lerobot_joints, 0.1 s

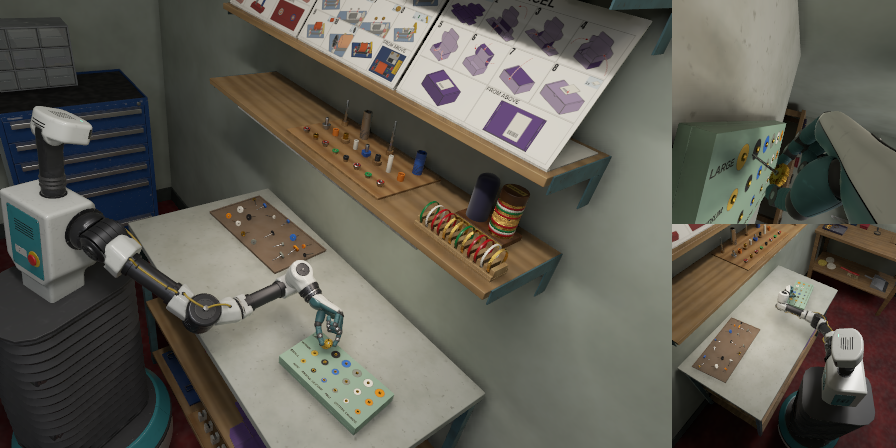R joints 19 61 69 -6 -88 20, 301 -792 74, -71 -44 -54, 52 -85 1, 12, tips 15 27 125, 15 65 126, 6 44 68, -10 41 61, -21 40 55. Torso joints 238. Base. Camera -623 -1192 1189, 74 35 -57, 50 -85 13
{"j1.pos": 19.1, "j2.pos": 60.9, "j3.pos": 68.7, "j4.pos": -5.9, "j5.pos": -88.2, "j6.pos": 20.1, "grip.pos": 13, "thumb_x.pos": 14.9, "thumb_y.pos": 27.0, "thumb_z.pos": 125.0, "index_x.pos": 15.0, "index_y.pos": 64.7, "index_z.pos": 125.8, "middle_x.pos": 6.4, "middle_y.pos": 43.7, "middle_z.pos": 67.8, "ring_x.pos": -9.5, "ring_y.pos": 41.0, "ring_z.pos": 60.7, "little_x.pos": -21.2, "little_y.pos": 40.2, "little_z.pos": 54.6, "t1.pos": 238.0, "forward.pos": 0.0, "left.pos": 0.0, "turn_left.pos": 0.0}

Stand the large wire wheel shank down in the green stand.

{"j1.pos": 16.8, "j2.pos": 61.9, "j3.pos": 70.0, "j4.pos": -4.6, "j5.pos": -88.5, "j6.pos": 21.8, "grip.pos": 0, "thumb_x.pos": 15.0, "thumb_y.pos": 35.4, "thumb_z.pos": 122.7, "index_x.pos": 15.9, "index_y.pos": 56.9, "index_z.pos": 123.9, "middle_x.pos": 6.3, "middle_y.pos": 43.7, "middle_z.pos": 67.6, "ring_x.pos": -9.7, "ring_y.pos": 40.5, "ring_z.pos": 61.3, "little_x.pos": -20.9, "little_y.pos": 40.2, "little_z.pos": 54.5, "t1.pos": 238.0, "forward.pos": 0.2, "left.pos": 0.1, "turn_left.pos": 0.0}
